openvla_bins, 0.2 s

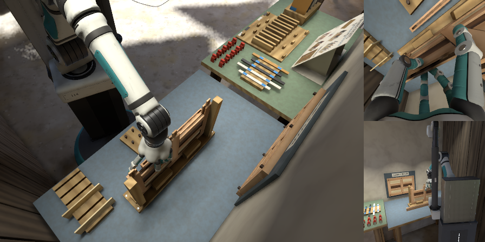R -92 138 751, -8 56 83, 75 58 -32, 18, tips 0 -17 147, 89 -29 145, 10 14 147, -10 14 147, -89 -29 145. Base. Camera 934, 5 -53 -85

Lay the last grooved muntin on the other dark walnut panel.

128 130 130 128 128 128 4 128 128 128 128 128 128 128 128 128 128 128 128 128 128 128 128 128 128
